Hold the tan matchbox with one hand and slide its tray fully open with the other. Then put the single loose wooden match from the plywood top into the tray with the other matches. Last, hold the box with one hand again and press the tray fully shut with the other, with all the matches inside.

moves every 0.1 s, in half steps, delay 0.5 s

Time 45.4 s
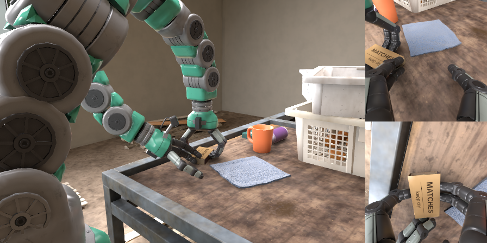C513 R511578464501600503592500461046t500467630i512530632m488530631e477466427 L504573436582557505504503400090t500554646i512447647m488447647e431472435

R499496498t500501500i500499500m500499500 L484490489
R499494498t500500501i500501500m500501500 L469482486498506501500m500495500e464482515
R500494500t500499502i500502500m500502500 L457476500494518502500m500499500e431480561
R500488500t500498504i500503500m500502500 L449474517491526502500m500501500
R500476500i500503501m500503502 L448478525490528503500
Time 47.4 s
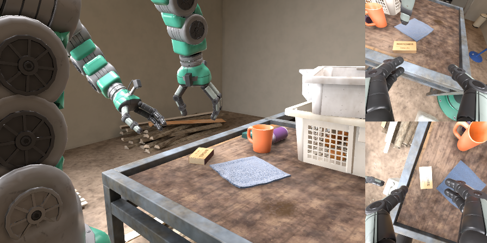C513 R507541457513595527592499461075t500454645i512546646m488546647e459438406 L470552463565558451447488416090t500554645i512447647m488446646e404459469

hold
R503500500 L503500500
hold
hold
hold
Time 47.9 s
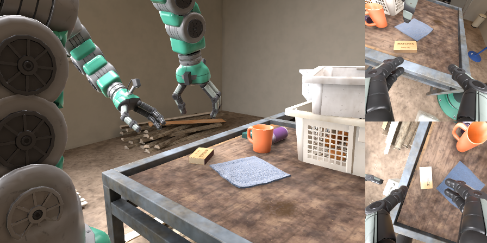C513 R507540457513595528592498461076t500453645i512546646m488546647e458437405 L470552464565557450446488416090t500554645i512447647m488446646e404460470

hold
hold
hold
hold
hold
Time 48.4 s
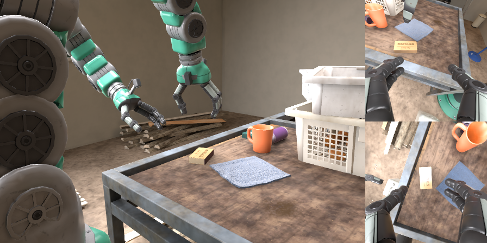C513 R507540457513595528592498461076t500453645i512546646m488546647e458437405 L470552464565557450446488416090t500554645i512447647m488446646e404460470

hold
hold
hold
hold
hold
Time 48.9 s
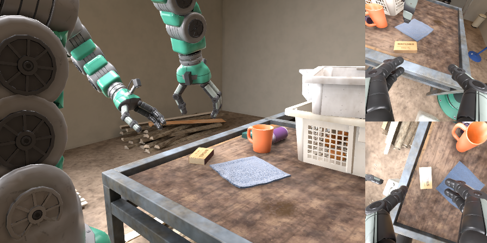C513 R507540457513595528592498461076t500453645i512546646m488546647e458437405 L470552464565557450446488416090t500554645i512447647m488446646e404460470

hold
hold
hold
hold
hold
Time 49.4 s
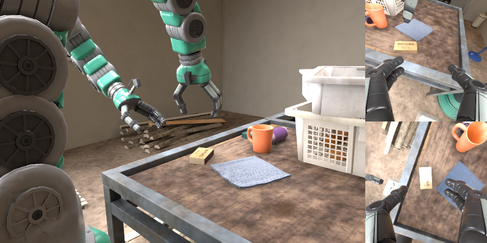C513 R507540457513595528592498461076t500453645i512546646m488546647e458437405 L470552464565557450446488416090t500554645i512447647m488446646e404460470

hold
hold
hold
hold
hold
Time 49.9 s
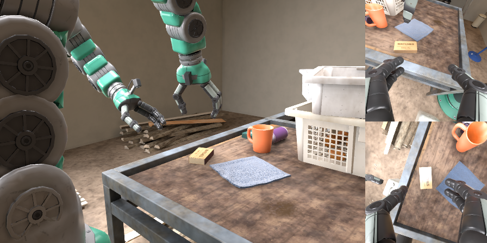C513 R507540457513595528592498461076t500453645i512546646m488546647e458437405 L470552464565557450446488416090t500554645i512447647m488446646e404460470

done
